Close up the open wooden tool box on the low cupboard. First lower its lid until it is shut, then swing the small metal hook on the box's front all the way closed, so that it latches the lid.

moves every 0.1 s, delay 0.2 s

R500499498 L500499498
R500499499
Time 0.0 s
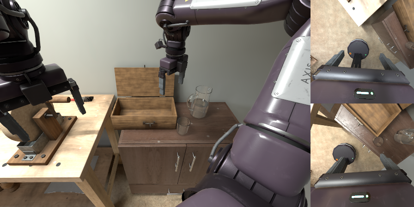C538 R518573371500600500571500570110e566499311 L441559307500600500571500571110e448486220

R501500503502499501500
R501501510504498503500
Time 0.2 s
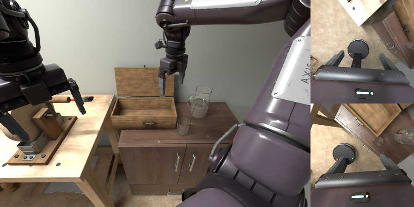C538 R518573371500600499571500570110e566499311 L441559307500600500571500571110e448486220

R502503517506497505500
R502504525509495507500
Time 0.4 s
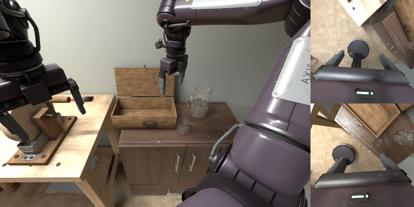C538 R518573373498600502570500572110e567500311 L441559307500600500571500571110e448486220

R502505533511494509500
R501506539514495511500
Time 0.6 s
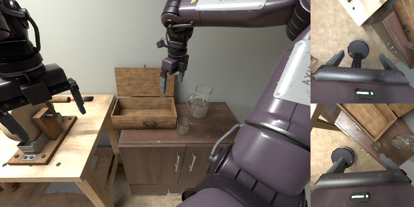C538 R519574377494600506568499573110e569501312 L441559307500600500571500571110e448486220

R498506544517495512500
R496505549519495513500 L500500498
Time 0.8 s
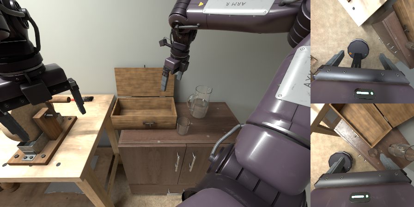C538 R519575385487598515565497576110e573504313 L441559307500600500571500571110e448486220

R495504553522497514500
R493503555524500514500
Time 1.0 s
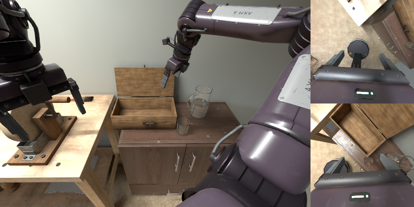C538 R519577396477594527562493578110e578510314 L441559307500600500571500571110e448486220

R490501555524502514500e517545513
R488500554525504515500e513549514
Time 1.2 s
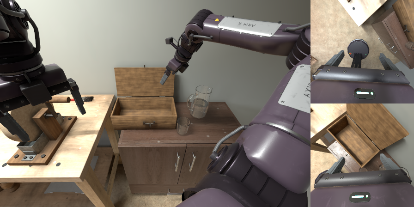C538 R517578408467585541562487577110e583518316 L441559307500600500571500571110e447486220

R487498551525507515500e507551515
R486496547523510514500e500552517
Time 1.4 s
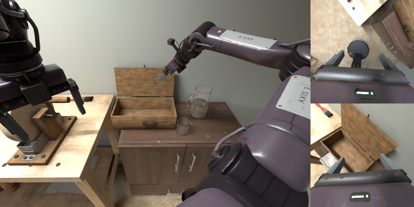C538 R514579424458568560566478572110e588532320 L441559307500600500571500571110e447486219

R485495542521513514500e494551517
R484496535519515514500
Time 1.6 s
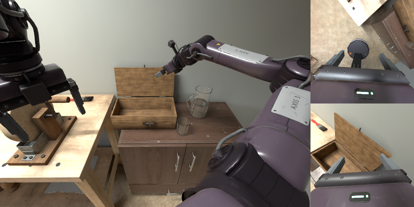C538 R512579432456556570572475565110e588538322 L441559307500600500571500571110e447486219

R483498528516516513500e482547517
R481499520513517512500e478544515
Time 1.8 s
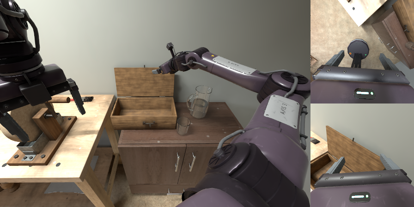C538 R509578442459540582580474553110e587548325 L441559307500600500571500571110e447486219

R479498513510516511500e473538515
R478501506507516510500e469535514
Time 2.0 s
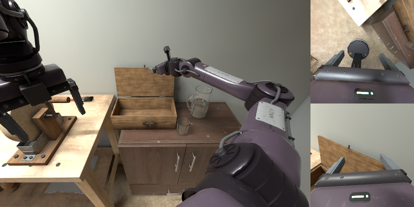C538 R504578449469525592590478537110e581563330 L441559307500600500571500571110e447486219

R478501501504515510500e467530513
R477502496502513509500e467525511
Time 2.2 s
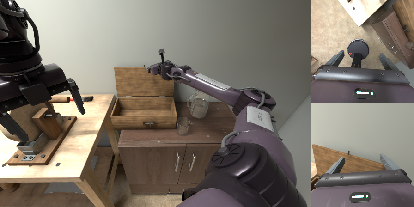C538 R501578451476519595594482528110e578566332 L441559307500600500571500571110e447486219

R478502493501512508500e469520509
R480502491499510506500
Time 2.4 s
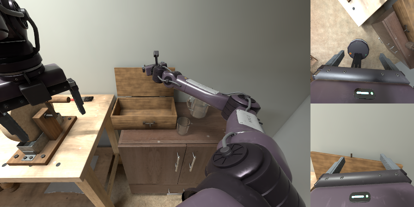C538 R494580451487515598598490515110e569575336 L441559307500600500571500571110e448486219

R482501490499508505500
R485501490499506504500
